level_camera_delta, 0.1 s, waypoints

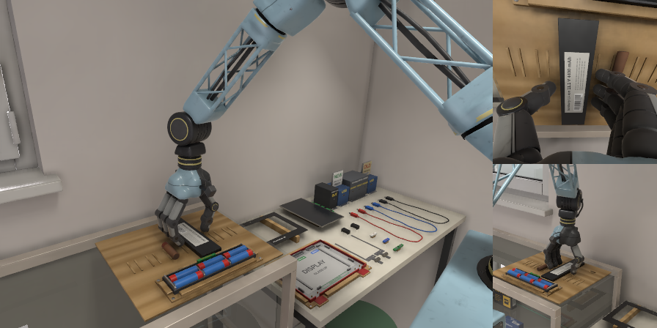R -147 440 780, -4 100 -4, -77 -5 -64, 69, tips 0 -48 176, 30 45 178, 0 45 178, -30 45 178. Camera 465, 0 31 95, 100 -1 0

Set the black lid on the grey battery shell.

R499502500500500499501t500499500i500500500m500499500r500500500
